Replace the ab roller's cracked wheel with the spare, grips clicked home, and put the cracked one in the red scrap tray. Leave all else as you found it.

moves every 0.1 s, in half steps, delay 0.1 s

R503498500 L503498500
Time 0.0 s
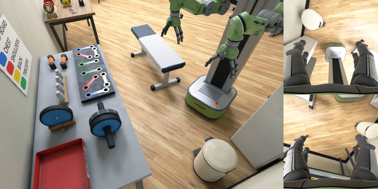C549 R549644505500600500571500429126t518426647i518574647m482574647r482426647e610609544 L606645418500600500429500571126t518574647i518426647m482426647r482574647e667599463

R503494500 L501494501
R501480501e499482499 L501480501e499482499
R501462501e499466499 L503462503e499466499
R504450502e497456497 L504450502e499456499
R504448502e497456497 L504450502e497452497
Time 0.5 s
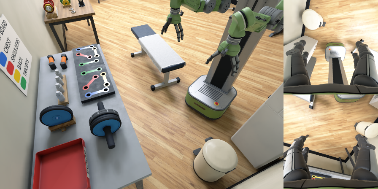C549 R549638505500600500571500429126t518426647i518574647m482574647r482426647e610604544 L606639418500600500429500571126t518574647i518426647m482426647r482574647e667595463

R504452502e497456497 L503452500e497454497
R501456501e497458497 L503456500e497456497
R501466501e497464497 L503464500e499462499
R503478500e499478499 L503478500e499474499
L501494501
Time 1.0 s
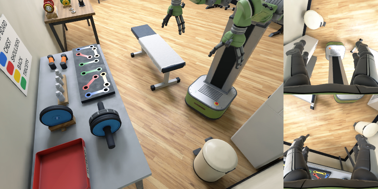C549 R549627505500600500571500429126t518426647i518574647m482574647r482426647e609592544 L606628418500600500429500571126t518574647i518426647m482426647r482574647e667583462

hold
hold
R501498501
hold
R500506503506496503500t500505500i500495500m500495500r500505500 L505500506500496503500t500494500i500506500m500506500r500494500
R495520507515490511500t500511500i500489500m500489500r500511500 L506506513498490504500t500489500i500511500m500511500r500489500
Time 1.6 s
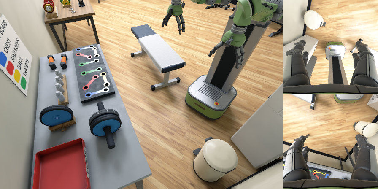C549 R549626505500600500571500429126t518426647i518574647m482574647r482426647e610592544 L606627418500600500429500571126t518574647i518426647m482426647r482574647e667582463

R487540512530482521500t500511500i500489500m500489500r500511500 L510512523497480508500t500489500i500512500m500512500r500488500
R478560515548470535500t500509499i500490499m500490499r500510499 L514522536496468514500t500491500i500510500m500510500r500490500
R470562508557460545500t500506500i500496500m500496500r500504500 L519526545496458520500t500494500i500504500m500504500r500496500
R465550500558454550500t500500501i500499500m500499500r500501500 L520526549498456521500t500499501i500506501m500506501r500494501
R462530485557450554500t500509502i500480501m500480501r500520501e541556492 L519524550500456521500t500484502i500532500m500532500r500468500e527534524
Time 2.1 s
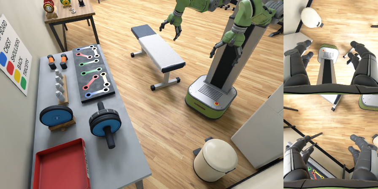C549 R542639509473592530579539453102t518441647i518559647m482559647r482441647e614602540 L608632425490599496415493552102t518559647i518441647m482441647r482559647e675593470

R462510470551446556500t500498500i500498500m500498500r500502500 L516520550502454523500t500501499i500501499m500501499r500499499
R464494452545444556500t500501499i500497500m500497500r500503500 L517516552502454523500t500494500i500507500m500507500r500493500
R469478436542440559500t500497499i500509499m500509499r500491499 L519512553505456523500t500507499i500484499m500484499r500516499
R473466419540436559500t500500499 L517506552506456524500t500504499i500490499
R478458407537432558500 L516502550507458526500
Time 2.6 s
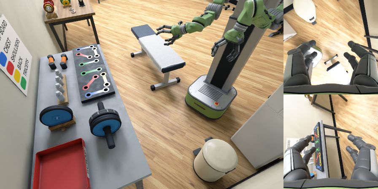C549 R530639499418545536553583519095t518442647i518554647m482554647r482446647e625616540 L612637439472595489404473512086t518553648i518451648m482451648r482549648e691607483

R482448400533430557500 L516500550509458524500
R488442397530428554500 L515496549512460525500
R485438403530428551500 L514494542510466520500
R481436417530428545500 L511496530508476515500
R480436437533430540500 L506498519505486509500
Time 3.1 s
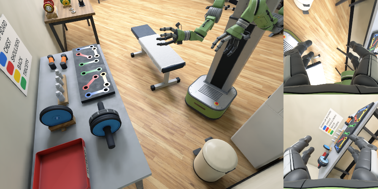C549 R524623471402493481483580558100t518442646i518558647m482558647r482442647e629624546 L616637452456588482416453474099t518558647i518443647m482442647r482558647e705617492

R481440461535432536500 L502498509503494506500
R487448480541434530500 L500498503
R507466499550438525500
R533482510556440520500
R563506513560442516500
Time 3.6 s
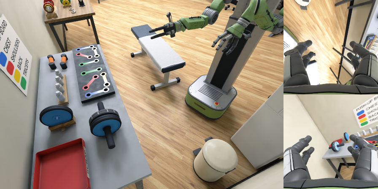C549 R522609458436486424427544553100t518442646i518558647m482558647r482442647e624628552 L616636454453586481420449467099t518558647i518443647m482442647r482558647e708618493

R586528514565444512500
R600546515565450509500
R604554516562456509500
R608560521561460507500
R610560529561462507500
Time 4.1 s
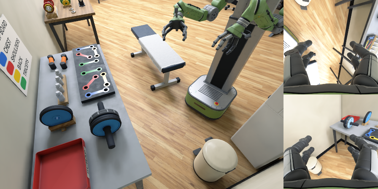C549 R546620461478532408404511527100t518442646i518558647m482558647r482442647e624623555 L616636454453586481420449468099t518558647i518443647m482442647r482558647e708618493

R611558539560462510500
R609556549563462513500
R603550563566464516500
R594538577567464520500
R582526587568464525500
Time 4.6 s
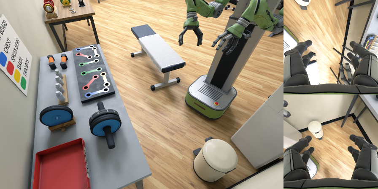C549 R576637474498578437400492494100t518442646i518558647m482558647r482442647e633618558 L616636454453586481420449468099t518558647i518443647m482442647r482558647e708618493

R564512588561468526500
R542502570547476522500
R523498546532486514500
R509496522517492506500
R503498506
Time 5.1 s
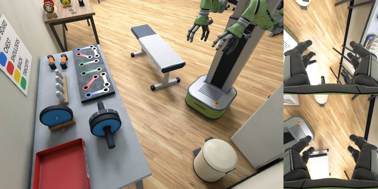C549 R590641495489597478408482465100t518442646i518558647m482558647r482442647e640613563 L616636454453586481420449468099t518558647i518443647m482442647r482558647e708618493

hold
hold
hold
hold
R503498503 L503498503
L504498502
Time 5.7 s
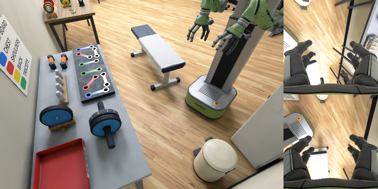C549 R591641495489598481409483463100t518442646i518558647m482558647r482442647e640612563 L616636454453586481420449468099t518558647i518443647m482442647r482558647e708618493

R504498502 L504498502
hold
R501498501
hold
B503500500
B509499500
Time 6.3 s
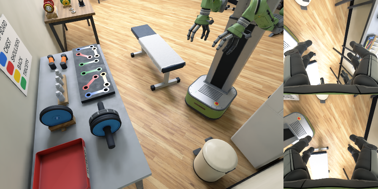C549 R591641495489598481409483463100t518442646i518558647m482558647r482442647e640612563 L617636454453586481420449468099t518558647i518443647m482442647r482558647e708618493

B517497500
B525496500
B532495500
B539494500
B545494501
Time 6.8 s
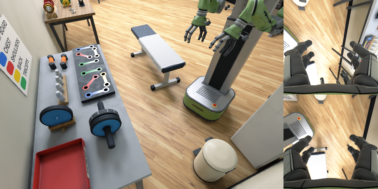C549 R583641490489597481409482463100t518442646i518558647m482558647r482442647e631612557 L609636448453586481420449468099t518558647i518443647m482442647r482558647e700618487

B550493501
B554492500
B557492500
B558492500
B559491500
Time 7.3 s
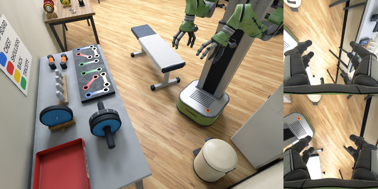C549 R560641472489598481409482463100t518442646i518558647m482558647r482442647e609612540 L586636431453586481420449467099t518558647i518443647m482442647r482558647e677618470

B558491500
B557492501
B555493501
B551493500
B546493500
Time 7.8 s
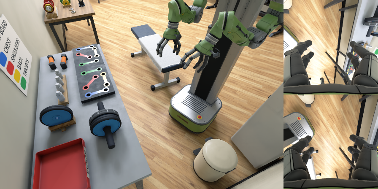C549 R534641452489598481409483462100t518442646i518558647m482558647r482442647e583612520 L559636411453586481420450467099t518558647i518443647m482442647r482558647e651618451

B540494500
B533495500
B527496500
B519497500
B511498500
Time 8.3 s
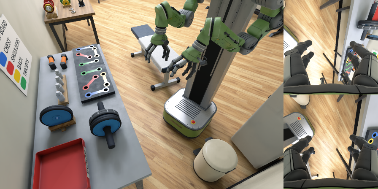C549 R517641440489598481409483462100t518442646i518558647m482558647r482442647e566612508 L543636398453586481420450467099t518558647i518443647m482442647r482558647e635618438

B506500500
B511500501
B522500501
B535500500
B543500500
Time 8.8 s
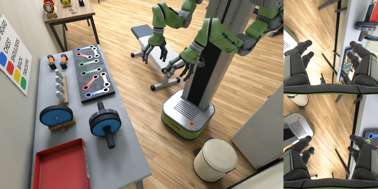C549 R513640436489597480409482462100t518442646i518558647m482558647r482442647e560612503 L539635395453586481421449467099t518558647i518443647m482442647r482558647e629618433

B545500500
B541500500
B531500500
B516500500
B504500500
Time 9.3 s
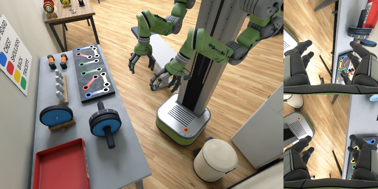C549 R494642417490598481409483462100t518442646i518558647m482558647r482442647e545612487 L520637376454587482420450467099t518558647i518443647m482442647r482558647e614618417

hold
B500500500
B502500500
B504500500
B506500500
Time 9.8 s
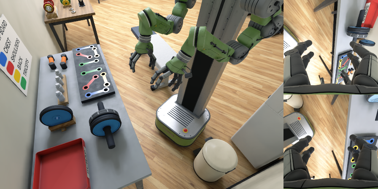C549 R496641419489597480409482462100t518442646i518558647m482558647r482442647e544612486 L522636378453586481420449467099t518558647i518443647m482442647r482558647e613618416

B507500500
L503498503 B507500500
B506499500
B507499500
B508500501
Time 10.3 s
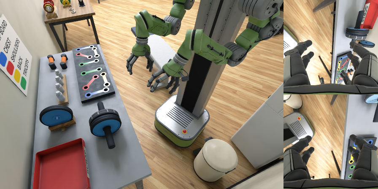C549 R493641416489598481409483462100t518442646i518558647m482558647r482442647e541612484 L519636374453586481420449467099t518558647i518443647m482442647r482558647e610618414

B509501500
B509500500
B510500500
B510500500
B510500500
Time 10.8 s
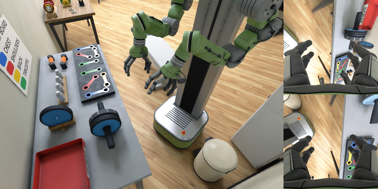C549 R489641412489598481409483462100t518442646i518558647m482558647r482442647e538612480 L515636371453586481420449467099t518558647i518443647m482442647r482558647e607618411

B510500500
B511500500
B511500500
B511500500
B510500500
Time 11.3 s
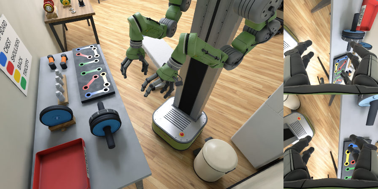C549 R485641408489598481409483462100t518442646i518558647m482558647r482442647e534612476 L511636367453586481420449467099t518558647i518443647m482442647r482558647e602618406

B510500500
B510500500
B510500500
B509500501
B508500501
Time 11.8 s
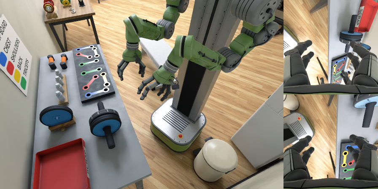C549 R481641404489598481409483462100t518442646i518558647m482558647r482442647e530612472 L507636363453586481420449467099t518558647i518443647m482442647r482558647e598618402

B508500500
B508500500
B507500500
B505500500
B505500500
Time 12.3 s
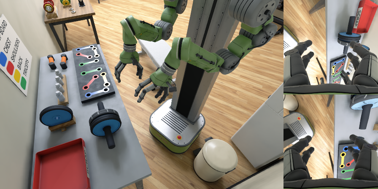C549 R478641401489598481409483462100t518442646i518558647m482558647r482442647e527612469 L504636359453586481420449467099t518558647i518443647m482442647r482558647e596618399

B504500500
B503500500
B503500500
hold
hold
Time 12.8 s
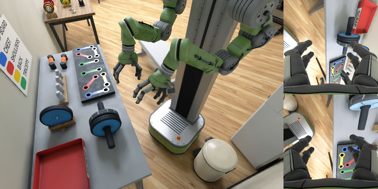C549 R477641399489598481409483462100t518442646i518558647m482558647r482442647e525612467 L503636358453586481420449467099t518558647i518443647m482442647r482558647e594618398

hold
hold
hold
hold
hold
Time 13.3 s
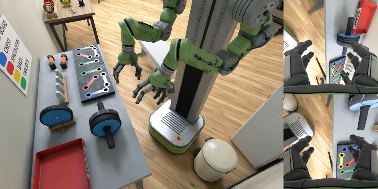C549 R477641399489598481409483462100t518442646i518558647m482558647r482442647e525612467 L503636358453586481420449467099t518558647i518443647m482442647r482558647e594618398

hold
hold
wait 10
B502499500
B511498500
B524495500
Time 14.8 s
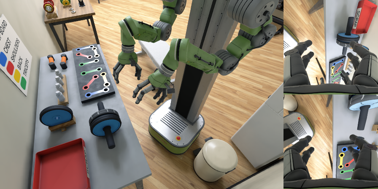C549 R476641399489598481409482462100t518442646i518558647m482558647r482442647e525612467 L502636358453586481420449467099t518558647i518443647m482442647r482558647e594618398

B536492499
B544490499
B549489500
B550488500
B547489499
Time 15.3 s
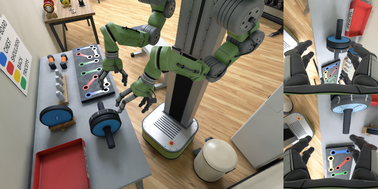C549 R456641386489598481409483462100t518442646i518558647m482558647r482442647e508612456 L482636345453586481420450467099t518558647i518443647m482442647r482558647e576618387

B540491499
B530494500
B518496500
hold
hold
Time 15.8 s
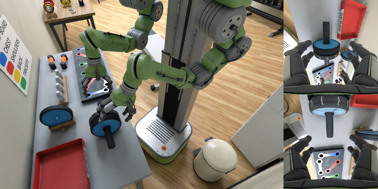C549 R441641377490598481409483462100t518442646i518558647m482558647r482442647e491612446 L467637336453586481420450467099t518558647i518443647m482442647r482558647e560618376

R505500493504500496500t500504500i500499500m500499500r500501500 L507512496t500496500i500501500 B500500500
R498508477509500492500t500510500i500494500m500494500r500506500 L502532482t500491500i500506500m500505500r500495500
R488524460513502485500t500514500i500488500m500488500r500512500 L490560466t500487500i500512500m500511500r500489500
R485538451516502482500t500509500i500488500m500488500r500512500e459490440 L482580459t500491500i500512500e499514499
R492556461512502486500i500488500m500488500r500512500e476498465 L473586468t500495500i500512500m500511500r500489500e490522495
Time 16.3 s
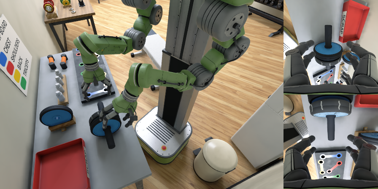C549 R441645372498599489408493462080t518454647i518550647m482550647r482450647e486609439 L467646332453586481420450467080t518547647i518451647m482449647r482551647e560621376

R500574479505502493500t500502500i500488500m500488500r500512500 L467580479t500497500i500512500m500511500r500489500
R506576495501500499500t500503500i500488500m500488500r500512500 L471564489t500497500i500512500m500511500r500489500
R506566500t500506500i500488500m500488500r500512500 L478550493t500494500i500512500m500512500r500488500
R504548502t500509500i500488500m500488500r500512500 L485534495t500492500i500512500m500512500r500488500
R501528499t500512500i500488500m500488500r500512500 L490516498t500488500i500512500m500513500r500487500
